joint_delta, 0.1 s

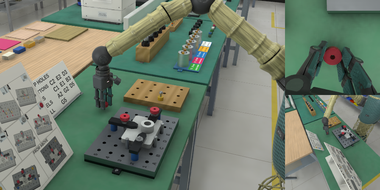R joints 129 21 17 77 -32 -58 51, 887 -323 40, -1 0 -100, 61 79 0, 34. Torso joints 583. Base. Camera 780 1008 815, -5 -88 -48, -100 4 3

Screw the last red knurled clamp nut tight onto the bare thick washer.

R513498508505498484489495
